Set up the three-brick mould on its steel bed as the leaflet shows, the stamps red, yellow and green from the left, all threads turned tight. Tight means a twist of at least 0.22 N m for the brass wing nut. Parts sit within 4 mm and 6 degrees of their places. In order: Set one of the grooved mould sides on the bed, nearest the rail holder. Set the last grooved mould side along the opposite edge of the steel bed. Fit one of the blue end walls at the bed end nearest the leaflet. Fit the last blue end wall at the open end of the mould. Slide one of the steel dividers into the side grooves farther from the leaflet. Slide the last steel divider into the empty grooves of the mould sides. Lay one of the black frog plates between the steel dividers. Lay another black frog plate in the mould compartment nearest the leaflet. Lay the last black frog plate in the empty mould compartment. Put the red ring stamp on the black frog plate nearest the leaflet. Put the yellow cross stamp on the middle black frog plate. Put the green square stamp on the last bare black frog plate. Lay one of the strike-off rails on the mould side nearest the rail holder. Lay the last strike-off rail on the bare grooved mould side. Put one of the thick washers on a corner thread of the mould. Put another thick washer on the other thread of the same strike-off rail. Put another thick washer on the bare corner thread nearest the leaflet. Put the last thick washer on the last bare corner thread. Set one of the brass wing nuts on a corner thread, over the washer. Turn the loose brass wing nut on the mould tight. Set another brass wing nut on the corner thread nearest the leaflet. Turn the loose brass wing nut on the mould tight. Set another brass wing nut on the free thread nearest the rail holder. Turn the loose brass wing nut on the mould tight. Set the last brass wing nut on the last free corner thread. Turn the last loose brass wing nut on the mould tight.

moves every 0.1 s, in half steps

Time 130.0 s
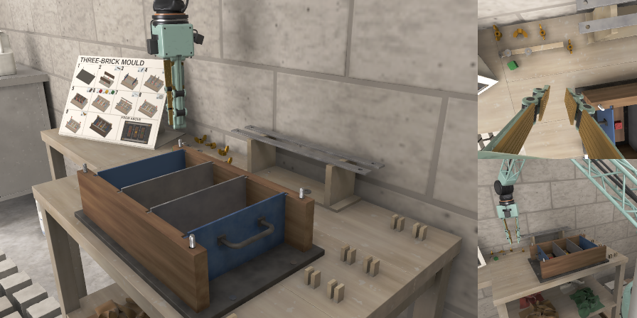C520 R459571525500600498539498408037e416419444

R482532613506462500500
R482536613506464500503
R483542612506462500500
R484550606504456499500
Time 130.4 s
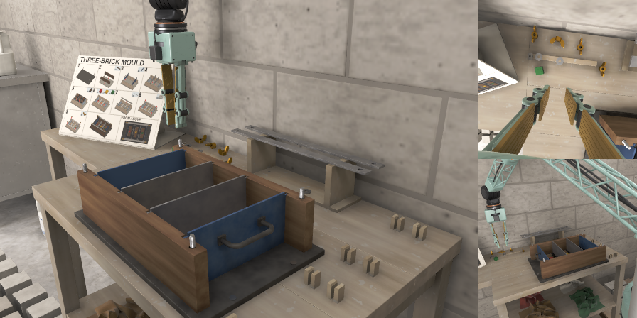C520 R455578548499600498562499422037e415435458

R487562589504452499500
R490568566506452500500
R495558538506468500500
R497540517
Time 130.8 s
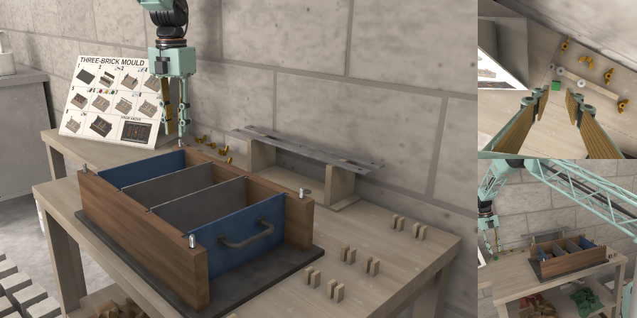C520 R452591565500600498585499447040e415452468

R499522504
hold
hold
hold
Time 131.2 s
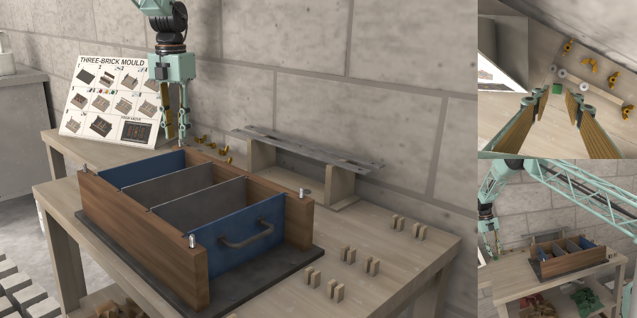C520 R452593565500600499585500448040e415453469

R500510500
R500520500
R499532501
R499534501
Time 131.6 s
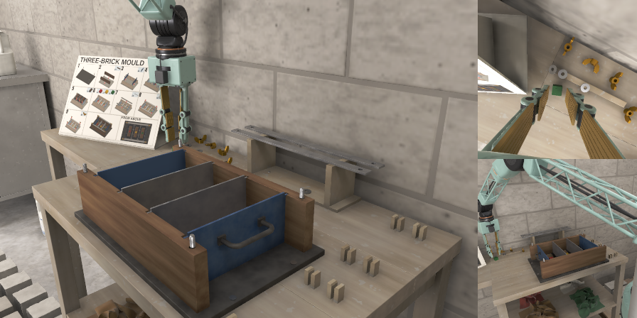C520 R452597565500600500585500447040e415454470

R499532501
R500524500
R500512500
hold
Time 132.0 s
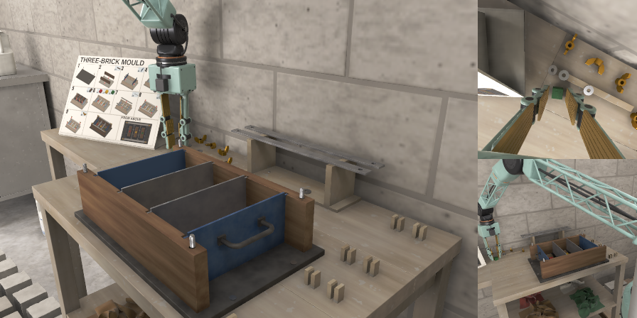C520 R452602566500600500585500447040e416457471

hold
R500500500500500500476
hold
hold
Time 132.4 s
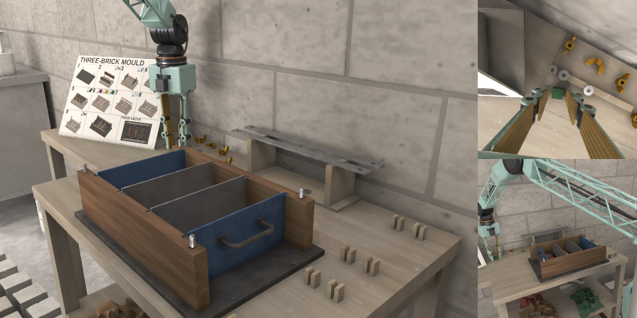C520 R452602566500600500585500447036e416457471

hold
hold
hold
R500498500
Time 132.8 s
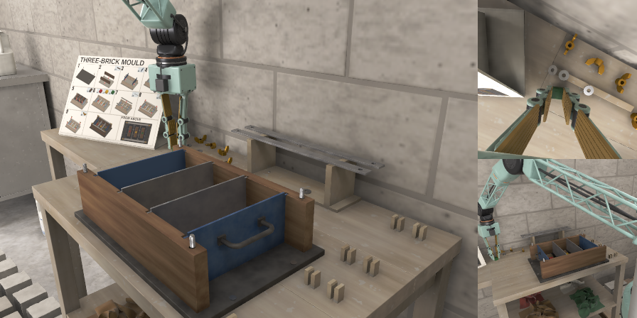C520 R452602566500600500585500447024e416457471

R500488500
R500472500
R500444500
R501420499
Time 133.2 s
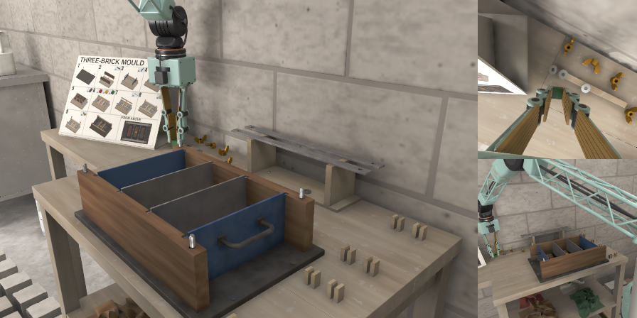C520 R452596566500600500585500447024e415454469

R500400494
R503392486
R510402462499504501500
R516418436499506501500
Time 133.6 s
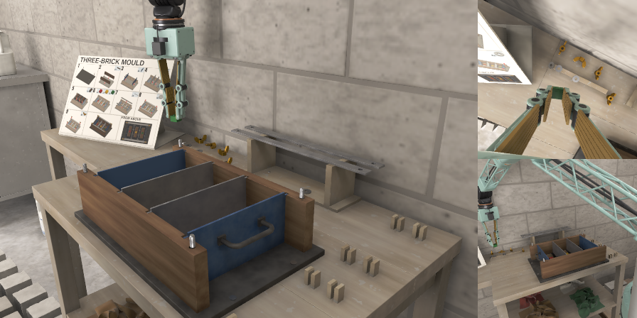C520 R453574560501600501584500446024e414440462

R522440414499508501500
R523458401497508503500
R528476391496506501500
R526484390496506501500
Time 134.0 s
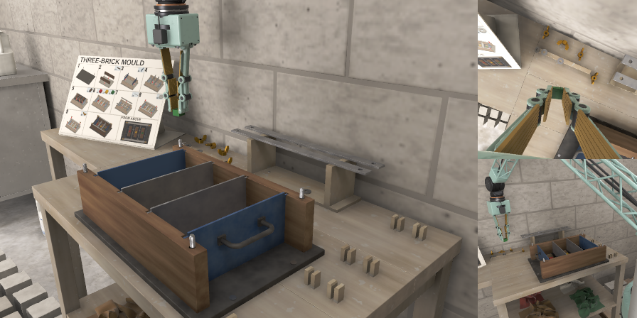C520 R459566540500600502582501442024e415423448

R528490389496506501500
R528492389496506501500
R528496389494506500500
R526494390494506500500
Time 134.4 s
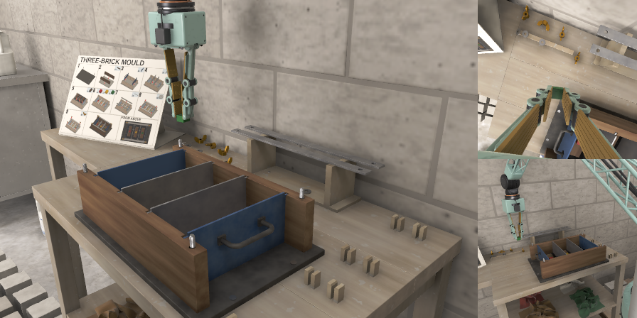C520 R464564517500600502579501439024e418411434

R528494391494506500500
R528494389496506501500
R529496390497506500500
R529496390497506500500
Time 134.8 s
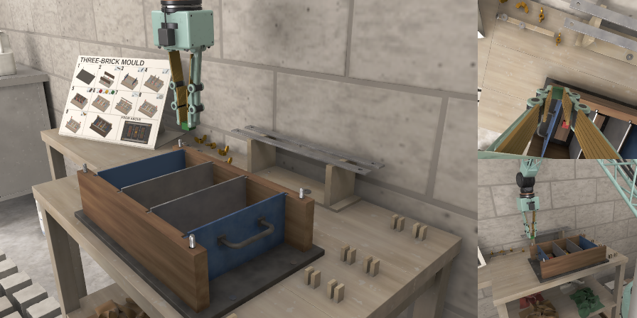C520 R470563495500600502576501435024e420402421

R528494389494506500500
R526494390494506500500
R526494390496506501500
R529496390497506500500
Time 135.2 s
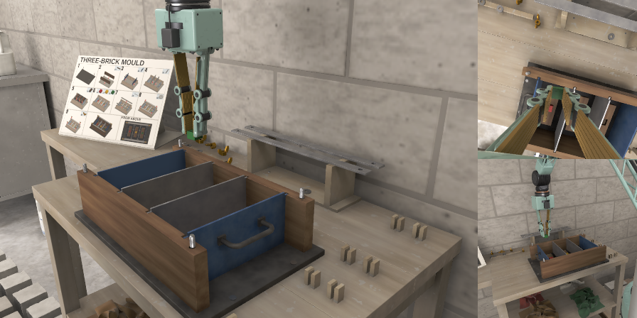C520 R475562472500600502573502432024e423394408

R529494390497508500500
R526494390496508499500
R526494390494506500500
R529496390494506500500
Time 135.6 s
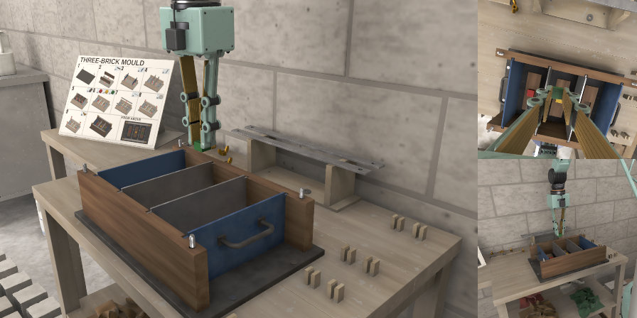C520 R481560450500600502570502429024e425389395

R529500390
R528508391496506499500
R526522396496508499500
R525540403496508499500
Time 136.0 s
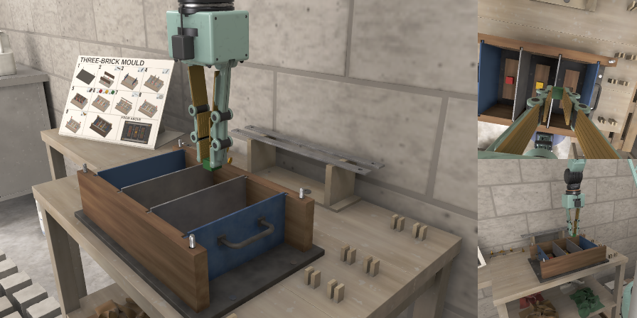C520 R487563428500600502566501425024e428385383

R520570424497506500500
R513590448497506500500
R509598475496504499500
R503592492
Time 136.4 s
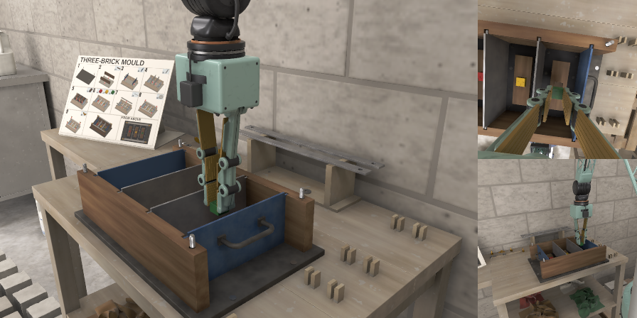C520 R489578418499600501564502423024e440392384

R500570500
R500544500
R500518500
hold
